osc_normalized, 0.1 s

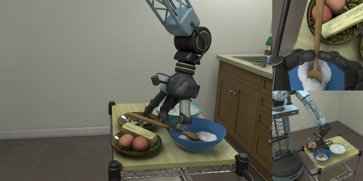R 749 126 66, -26 -14 -95, -18 98 -9, 3, tips 0 -17 157, 30 126 156, 0 10 159, -30 126 155. Camera 517 -546 392, 18 94 -28, 98 -19 0

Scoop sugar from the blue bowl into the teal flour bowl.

[0.014, 0.004, -0.004, 0.015, -0.076, -0.001, 1.00, 0.000, 0.000, 0.000, 0.000, 0.000, 0.000, 0.000, 0.000, 0.000, 0.000, 0.000, 0.000]
